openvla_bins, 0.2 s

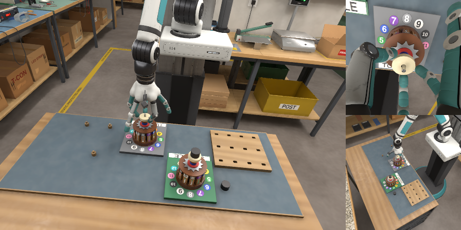R -105 2 808, -8 79 60, -65 -51 57, 45, tips 0 -30 146, 98 -32 141, 18 25 147, -18 25 146, -92 -30 144. Base. Camera 639, 8 -79 -60

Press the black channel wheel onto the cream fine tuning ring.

129 122 123 128 128 128 58 128 132 128 133 126 124 126 126 128 129 126 128 121 126 123 128 128 128
